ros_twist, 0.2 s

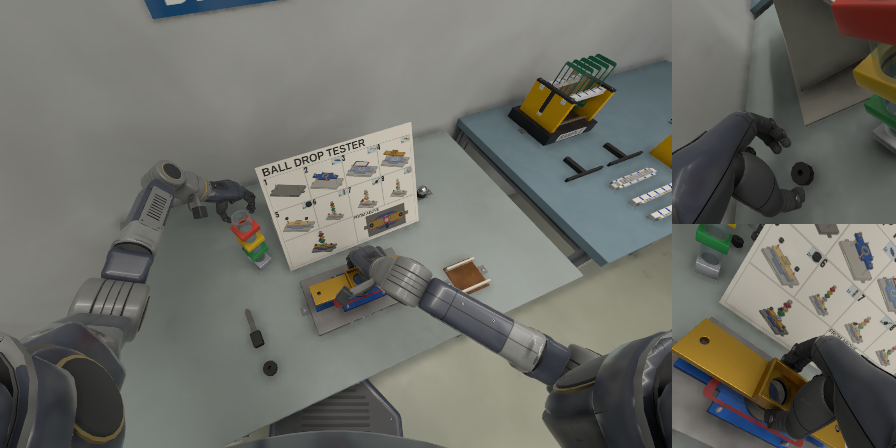R 385 -59 77, -2 1 -100, 93 37 -2, 44, tips 15 17 125, 24 76 126, 6 76 126, -10 43 56, -22 42 51. L 595 283 59, 0 0 -100, -60 80 0, 51, tips 15 -14 124, 24 -80 125, 6 -80 125, -10 -40 67, -21 -39 59. Base. Head 0 56. Camera 105 0 734, 56 0 -83, 0 -100 0

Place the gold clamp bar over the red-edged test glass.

right_twist: {linear: {x: 0.000, y: 0.001, z: -0.012}, angular: {x: 0.00, y: 0.00, z: 0.00}}
right_gripper: {position: 0.029}
right_thumb: {thumb_x: 0.000, thumb_y: 0.000, thumb_z: 0.000}
right_index: {index_x: 0.000, index_y: 0.000, index_z: 0.000}
right_middle: {middle_x: 0.000, middle_y: 0.000, middle_z: 0.000}
right_ring: {ring_x: 0.000, ring_y: 0.000, ring_z: 0.000}
right_little: {little_x: 0.000, little_y: 0.000, little_z: 0.000}
left_twist: {linear: {x: 0.000, y: 0.000, z: 0.000}, angular: {x: 0.00, y: 0.00, z: 0.00}}
left_gripper: {position: 0.051}
left_thumb: {thumb_x: 0.000, thumb_y: 0.000, thumb_z: 0.000}
left_index: {index_x: 0.000, index_y: 0.000, index_z: 0.000}
left_middle: {middle_x: 0.000, middle_y: 0.000, middle_z: 0.000}
left_ring: {ring_x: 0.000, ring_y: 0.000, ring_z: 0.000}
left_little: {little_x: 0.000, little_y: 0.000, little_z: 0.000}
cmd_vel: {linear: {x: 0.000, y: 0.000}, angular: {z: 0.00}}
head: {pan: 0.00, tilt: 0.00}
